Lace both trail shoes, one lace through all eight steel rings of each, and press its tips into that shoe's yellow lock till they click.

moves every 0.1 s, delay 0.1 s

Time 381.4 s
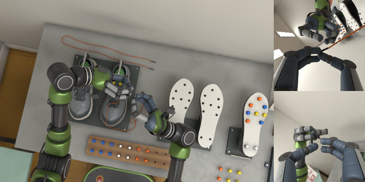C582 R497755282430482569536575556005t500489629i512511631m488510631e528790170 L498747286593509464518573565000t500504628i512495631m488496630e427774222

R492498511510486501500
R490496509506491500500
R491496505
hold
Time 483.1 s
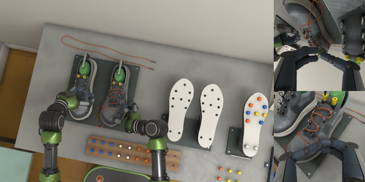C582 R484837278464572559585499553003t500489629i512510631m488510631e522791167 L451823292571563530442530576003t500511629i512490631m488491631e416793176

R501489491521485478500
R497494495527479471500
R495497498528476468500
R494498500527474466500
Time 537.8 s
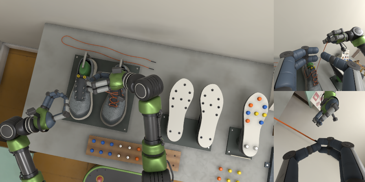C582 R455757295401512489497422438000t500496630i512504632m488502631e517767209 L437768283570497571562452437005t500512629i512490631m488490631e413793172

R490469499498495501500m500497499 L514470488470505468500
R495484499 L524476502477504476500
R500495499 L532484516486503484500
R502503499 L534491523
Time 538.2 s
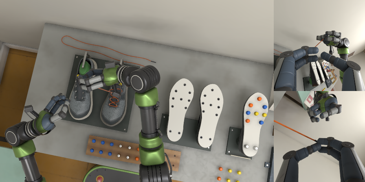C582 R452750295402511485501420439000t500496630i512504632m488503632e516763213 L444759282572495569539420454005t500512629i512490631m488490631e414794169

L529495523498500497500
L518497514
hold
L502499500
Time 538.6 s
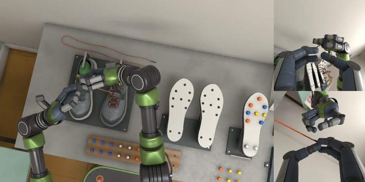C582 R452751295402511485501420439000t500496630i512504632m488503632e516763213 L451758289572494569536418455005t500512629i512490631m488490631e414793174

hold
hold
hold
hold
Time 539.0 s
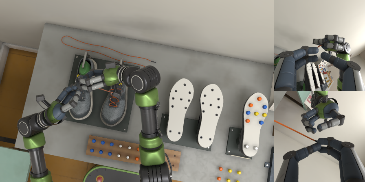C582 R452751295402511485501420439000t500496630i512504632m488503632e516763213 L451758289572494569537418455005t500512629i512490631m488490631e414793174

R501499499
hold
hold
hold
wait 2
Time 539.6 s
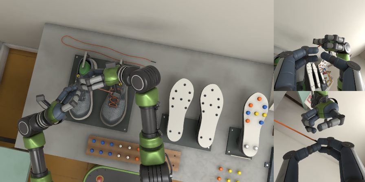C582 R452751295402511485501420439000t500496630i512504632m488503632e516763213 L451758289572494569537418455005t500512629i512490631m488490631e414793174

L501498502502507501500
L502496504505515501500
L502494507507520501500
L502494508507522502500
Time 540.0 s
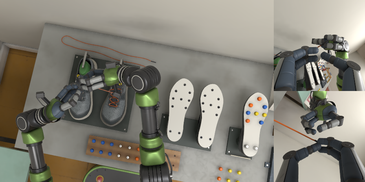C582 R452751295402511485501420439000t500496630i512504632m488503632e516763213 L452757290581492559531421447005t500512629i512490631m488490631e413792182

L502494509507522502500
L503494508507522502500
L507495507505517502500
L511495505503511501500
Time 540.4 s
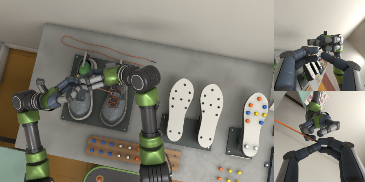C582 R452751295402511485501420439000t500496630i512504632m488503632e516763213 L453756293593490536517426435004t500511629i512490631m488490631e410787199

L511497503
Rm500497498
Lt500498502i500504500m500504500
Rt500504498i500495497 Li500505500m500505500
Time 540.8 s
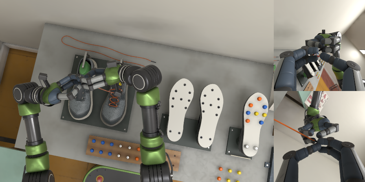C582 R453751296402511485501421439000t500496629i512504632m488502631e516763213 L455755294594490532515427433001t500509627i512490631m488490631e410786203

Rm500496498 Lt500498503i500505500m500505500
Li500501500m500501500
Lt500501501i500502499m500502499
Lt500499500i500504498m500503498
Li500504498m500504498
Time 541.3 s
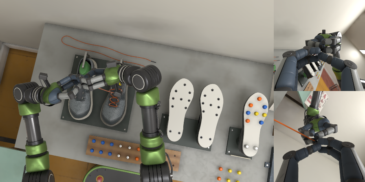C582 R453751296402511485501421439000t500496629i512504632m488502631e516763213 L455755294594490532515427433000t500504626i512495630m488495630e410786203

hold
hold
Lt500500501
L501499498500500500500
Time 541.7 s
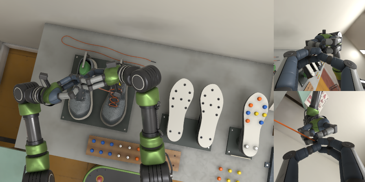C582 R453751295402511485501421439000t500496629i512504632m488502631e516763213 L455755294594490532515427433000t500504626i512496630m488496630e410786203

hold
hold
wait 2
Lt500501501i500501499m500501499
L503498499t500504502i500498500m500498500
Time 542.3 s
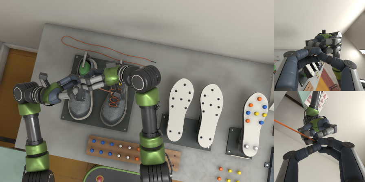C582 R453751295402511485501420439000t500496629i512504632m488502631e516763213 L455755294594490531514427433000t500504626i512496630m488496630e410786203

L504498499t500507503i500495501m500495501
Lt500508503i500494501m500494501
Lt500509504
Lt500510505
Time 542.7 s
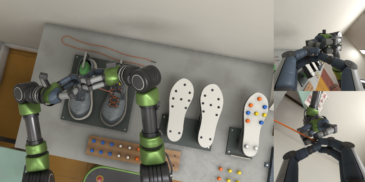C582 R453751295402511485501420439000t500496629i512505632m488502631e516763213 L455755294594490531514427434000t500506626i512491631m488491631e410786203

Lt500510505i500499500m500499500
Lt500511506
L503498498501499501500t500511506
Lt500511506
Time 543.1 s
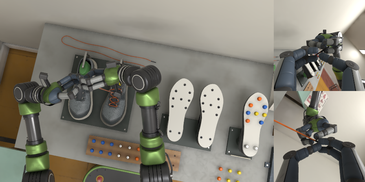C582 R453750295402511485501420439000t500497629i512506632m488502631e516763213 L455755294594490531514427434001t500508627i512489631m488489631e410786203

L498498496t500512507
L492498494
L486499492t500512506
Rt500504498i500491496 L482499491500500500500
